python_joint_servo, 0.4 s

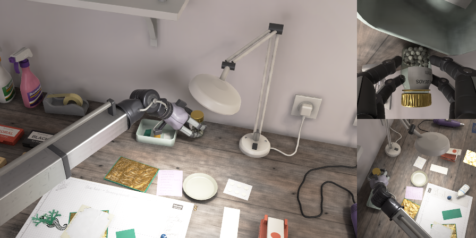R joints -65 194 194 -25 -47 -55, 554 907 43, 57 49 -66, -65 76 0, 41, tips 19 -29 147, 18 28 146, -18 27 146, -18 -28 147. Torso joints 625. Camera 718 -103 919, -17 75 -64, 97 24 3
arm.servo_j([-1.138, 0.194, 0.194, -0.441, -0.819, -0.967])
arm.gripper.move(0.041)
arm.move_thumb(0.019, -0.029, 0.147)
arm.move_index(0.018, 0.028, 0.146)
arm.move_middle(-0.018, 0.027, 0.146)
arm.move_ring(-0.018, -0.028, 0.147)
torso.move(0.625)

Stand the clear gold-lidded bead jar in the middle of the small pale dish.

arm.servo_j([-1.138, 0.191, 0.191, -0.455, -0.799, -0.953])
arm.gripper.move(0.025)
arm.move_thumb(0.018, -0.016, 0.143)
arm.move_index(0.018, 0.008, 0.140)
arm.move_middle(-0.018, 0.010, 0.141)
arm.move_ring(-0.018, -0.010, 0.141)
torso.move(0.624)
